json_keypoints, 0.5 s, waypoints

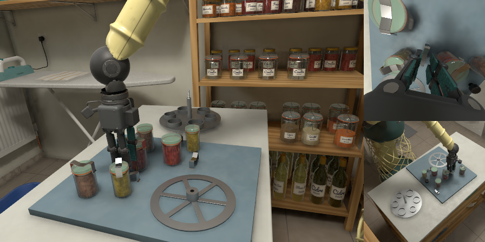R 812 -91 88, 0 0 -100, -24 -97 0, 20. Base. Camera 614 481 410, 7 -93 -37, -100 -6 -6
{"arm": {"points": [811.4, -91.1, 208.5, 816.6, -71.5, 88.5, 806.8, -110.7, 88.5]}, "base": [0.0, 0.0, 0.000]}

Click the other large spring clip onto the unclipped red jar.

{"arm": {"points": [812.2, -90.3, 175.5, 817.4, -70.7, 55.5, 807.6, -109.9, 55.4]}, "base": [-0.1, 0.0, 0.000]}
